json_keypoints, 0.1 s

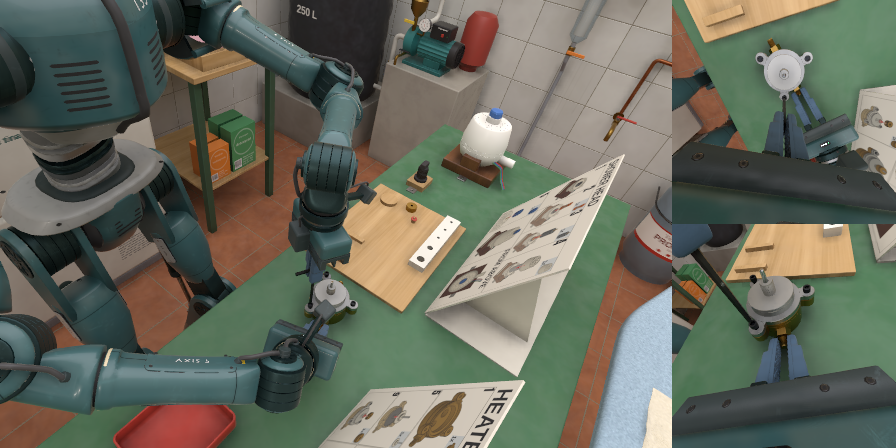R 495 -9 18, -11 79 -60, 99 13 0, 11. L 465 10 138, -1 -1 -100, 80 -60 0, 4. Base. Camera 640 -383 652, -26 68 -68, 88 46 12
{"right": {"points": [508.0, -104.5, 90.0, 479.7, -11.5, 18.0, 510.6, -7.3, 17.9]}, "left": {"points": [465.7, 11.8, 257.8, 474.5, 2.8, 137.9, 455.0, 17.4, 137.8]}, "base": [0.0, 0.0, 0.000]}

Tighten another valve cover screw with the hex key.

{"right": {"points": [507.8, -104.8, 90.1, 485.4, -11.0, 18.0, 505.2, -8.4, 18.0]}, "left": {"points": [464.7, 12.1, 255.8, 474.5, 8.7, 135.9, 454.7, 11.6, 135.8]}}
